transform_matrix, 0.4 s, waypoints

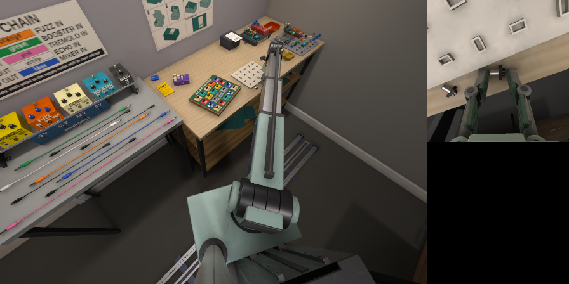R 812 -452 18, 0 -4 -100, 11 -99 4, 30. Base. Camera 18 152 790, 47 -13 -87, -27 -96 0
matrix: 0.994 0.110 0.003 0.812 0.110 -0.993 -0.037 -0.452 -0.001 0.037 -0.999 0.018; gripper: 0.030
base: 0.000 0.000 0.000

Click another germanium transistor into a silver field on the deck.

gripper: 0.000
